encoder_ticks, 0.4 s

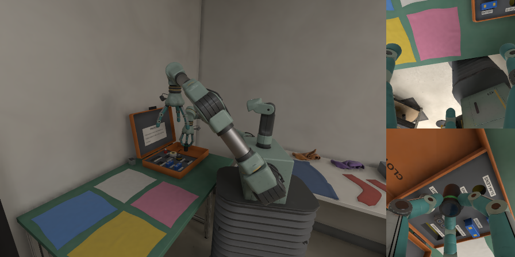R joints 105 62 -82 106 -132 134 76, 459 -369 145, 9 -3 -99, -16 99 -5, 27, tips 0 -21 146, 18 10 146, -20 11 146. L joints 141 0 -108 50 -95 143 -95, 453 0 396, 0 0 -100, 0 -100 0, 142, tips 0 82 147, 71 -41 147, -71 -41 147. Torso joints 262. Base. Camera 246 818 622, 13 -95 -28, -99 -15 4
3239,2758,1114,3251,542,3568,2907,27,0,-21,146,18,10,146,-20,11,146,3658,2047,815,2621,967,3670,972,142,0,82,147,71,-41,147,-71,-41,147,262,0,0,2048

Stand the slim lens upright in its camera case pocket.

3229,2748,1128,3279,546,3571,2945,12,0,-11,141,4,3,139,-6,3,140,3658,2047,815,2622,967,3669,972,142,0,82,147,71,-41,147,-71,-41,147,262,0,0,2048
